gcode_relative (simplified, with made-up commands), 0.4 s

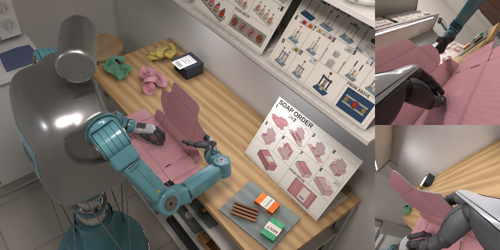R 440 -123 926, -43 90 -9, 86 38 -34, 80, tips 15 0 125, 21 95 126, 5 96 125. L 368 8 819, 41 -37 -83, -66 51 -56, 1, tips 16 -41 124, 21 -57 126, 4 -57 125. Base. Camera -255 -1020 2170, 42 56 -72, 81 -58 2

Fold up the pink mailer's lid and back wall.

T1 G91 G1 X-28.0 Y-6.8 Z-13.5 A-3.2 B-10.3 C11.9 S80.4
T1 M100 (thumb) -0.1 -2.2 -0.1
T2 G91 G1 X0.0 Y0.0 Z0.0 A0.0 B0.0 C0.0 S39.4
T2 M100 (thumb) -0.7 2.7 -1.5
